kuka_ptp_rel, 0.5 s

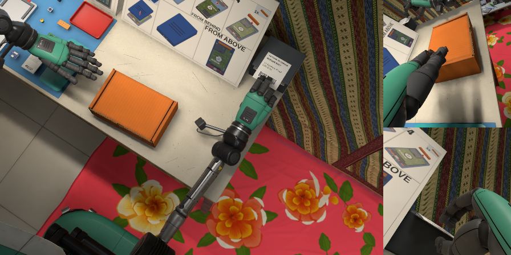R joints 43 -10 11 62 -55 7 41, 791 -180 78, 88 0 -47, 47 0 88, 21, tips 15 29 124, 23 65 125, 6 65 125, -10 40 65, -21 39 59. L joints 46 49 -15 83 94 -94 -50, 517 301 84, -12 -16 -98, -39 92 -10, 29, tips 56 -104 74, 26 -143 97, 5 -153 102, -18 -144 97, -40 -123 85. Torso joints 209. Base. Camera 312 -240 1237, 22 13 -97, 54 -84 1

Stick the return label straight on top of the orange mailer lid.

R: PTP_REL {A1 4.10, A2 -1.31, A3 4.11, A4 -5.72, A5 -1.04, A6 2.60, A7 -2.76}
R: GRIP(13.3)
R: SET_thumb({thumb_x -0.3, thumb_y -1.3, thumb_z 1.0})
R: SET_middle({middle_x 0.4, middle_y -0.1, middle_z 1.2})
